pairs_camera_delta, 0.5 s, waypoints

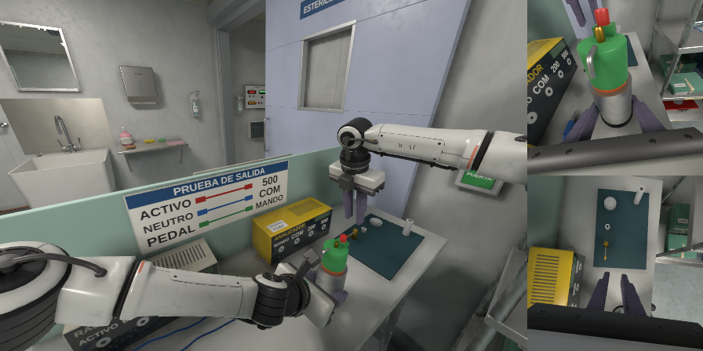R 268 122 570, 22 85 48, 53 31 -79, 25. L 170 286 501, 63 32 71, 65 28 -71, 67. Base. Camera 1368, 0 -93 -38

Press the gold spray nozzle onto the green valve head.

R: position x=+48 y=+32 z=+89 rotation rx=+6.2 ry=-0.7 rz=-9.4 grip=+7 | L: position x=+0 y=+0 z=+0 rotation rx=+0.0 ry=-0.1 rz=-0.1 grip=-8 | base forward=+0 left=+0 turn_left=+0.0
